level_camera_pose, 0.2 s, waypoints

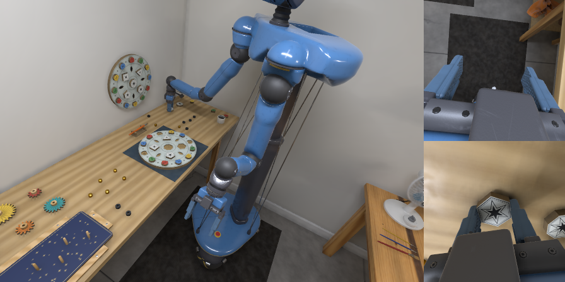R -195 862 1471, 0 100 0, 11 0 99, 47. L 63 693 419, -28 85 -44, -84 0 55, 94. Base. Camera 880, 9 61 79, 99 -15 0
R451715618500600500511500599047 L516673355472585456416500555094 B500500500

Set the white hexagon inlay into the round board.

R451713617500600500511500599034
